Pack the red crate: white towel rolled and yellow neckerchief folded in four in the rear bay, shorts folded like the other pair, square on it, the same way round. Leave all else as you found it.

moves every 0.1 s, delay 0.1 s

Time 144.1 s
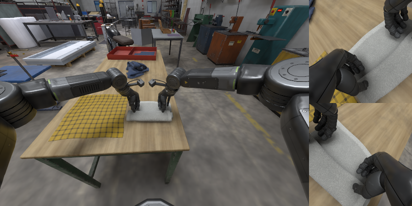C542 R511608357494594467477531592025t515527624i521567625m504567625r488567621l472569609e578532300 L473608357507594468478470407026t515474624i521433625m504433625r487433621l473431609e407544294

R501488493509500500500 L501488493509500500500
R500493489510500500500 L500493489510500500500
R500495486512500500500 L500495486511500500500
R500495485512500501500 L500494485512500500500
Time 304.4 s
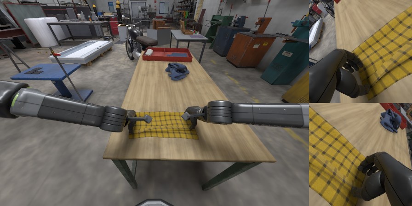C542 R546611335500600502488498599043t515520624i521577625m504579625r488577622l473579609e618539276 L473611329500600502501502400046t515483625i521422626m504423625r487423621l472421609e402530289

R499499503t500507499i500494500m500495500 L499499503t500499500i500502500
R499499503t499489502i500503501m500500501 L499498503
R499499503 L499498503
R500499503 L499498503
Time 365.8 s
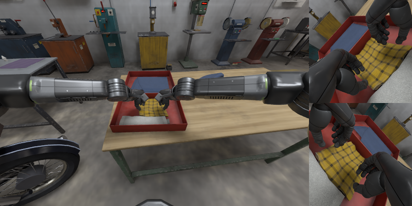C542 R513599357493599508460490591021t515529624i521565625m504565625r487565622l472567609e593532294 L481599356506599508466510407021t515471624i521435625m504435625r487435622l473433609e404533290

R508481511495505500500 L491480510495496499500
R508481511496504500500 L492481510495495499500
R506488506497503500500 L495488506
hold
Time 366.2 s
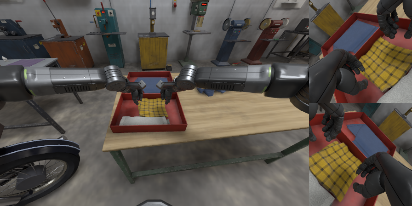C542 R516593362493600502466496594021t515529624i521565625m504565625r487565622l472567609e592529294 L478593361507600501472503404021t515471624i521435625m504435625r487435622l473433609e405530290

hold
hold
R512485499501498500500t500494500i500506500m500506500r500506500l500506500 L488485499501502501500t500506500i500494500m500494500r500494500l500494500
R525471499501496500500t500489500i500512500m500511500r500511500l500511500 L477472499501505501500t500511500i500488500m500489500r500489500l500488500
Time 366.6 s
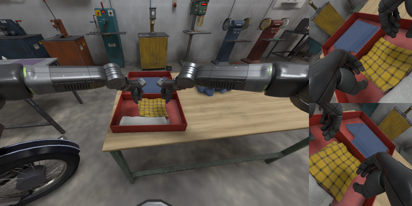C542 R516592362493600501466497594022t515528624i521565625m504565625r487565622l472567609e592529294 L478592361507600501471503404022t515471624i521435625m504435625r487434622l473433609e405529290

R533462499501495500500t500485500i500516500m500515500r500512500l500515500 L471462499501506500500t500516500i500484500m500484500r501488500l501487500
R532464498501495500500t500485500i500515500m500515500r500513500l501513500 L472464498501507500500t500515500i500485500m500485500r500486500l500486500
R532464499501495499500r500511500 L472464500501507500500r500489500e484496485
R530467499501495499500e516495485 L473468500500506500500e487496487
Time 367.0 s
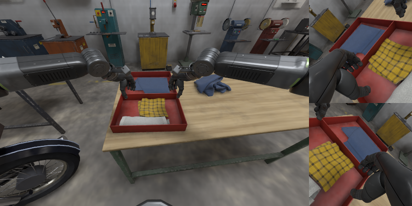C542 R529578362493600502460495591057t515511625i521583625m504583625r487581622l472585609e601527288 L466578361507600502463505407058t515489624i521417625m504417625r488418622l473415609e397527284

R519479499l500502500 L483478500500504500500r500498500l500499500
R508489499 L493489499l500499500
hold
R500500500
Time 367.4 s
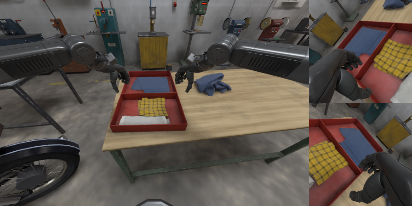C542 R536570362494600503457495590062t515508624i521586625m504585625r487586622l472588609e605525283 L460570361507600502459505409063t515492624i521414625m504414625r487414622l472412609e393526280

hold
hold
hold
B501496500
B502489501
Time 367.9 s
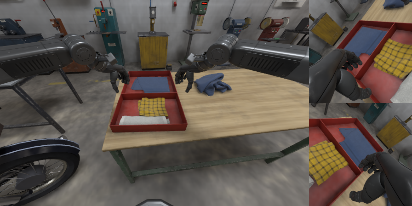C542 R535570362494600503457495590062t515508624i521586625m504585625r487586622l472588609e605525283 L460570361507600502459505409063t515492624i521414625m504414625r487414622l472412609e393526279

B503481502
B504474503
B505467504
B506460505
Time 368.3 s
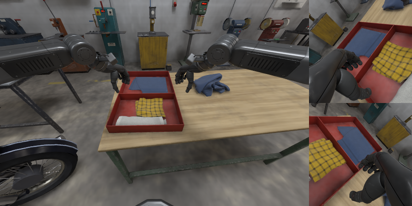C542 R536570362494600503457495590062t515508624i521586625m504585625r487586622l472588609e606525283 L461570361507600502459505409063t515492624i521414625m504414625r487414622l472412609e394526280

B507454506
B508448506
L502499499 B508443507
B509439507
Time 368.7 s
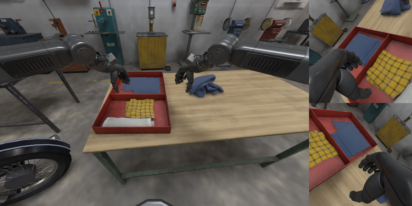C542 R536570362494600503457495590062t515508624i521586625m504585625r487586622l472588609e606525283 L461570361507600502459505409063t515492624i521414625m504414625r487414622l472412609e394526280

B510435507
B510432507
B510430508
B511430508
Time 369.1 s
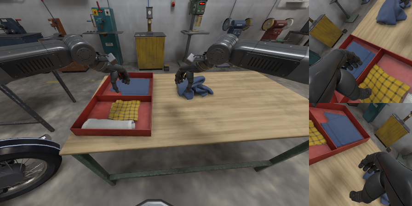C542 R535570362494600503457495590062t515508624i521586625m504585625r487586622l472588609e606525283 L460571361507600502459505409063t515492624i521414625m504414625r487414622l472412609e394526280

B511429509
B511430508
B511432508
B510433508
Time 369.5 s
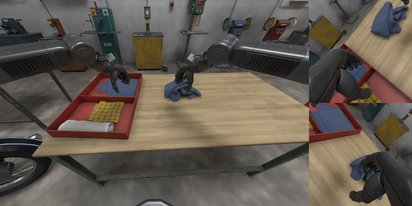C542 R535570362494600502457495590062t515508624i521586625m504585625r487586622l472588609e605525283 L460570361507600502459505409063t515492624i521414625m504414625r487414622l472412609e393526279

B509437508
B509441507
B509446506
B508450506
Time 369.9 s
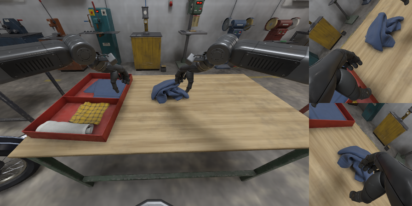C542 R535570362494600503457495590062t515508624i521586625m504585625r487586622l472588609e605525283 L460570361506600502459505409063t515492624i521414625m504414625r487414622l472412609e392526279

B506457505
B505463504
R497498498500500500500 B505469503
R498498498 B504476503
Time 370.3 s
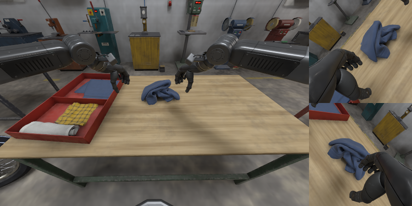C542 R535571362494600502457495590062t515508624i521586625m504585625r487586622l472588609e605525283 L460570361506600502459505409063t515492624i521414625m504414625r487414622l472412609e392526279

B502484502
B501492501
hold
hold
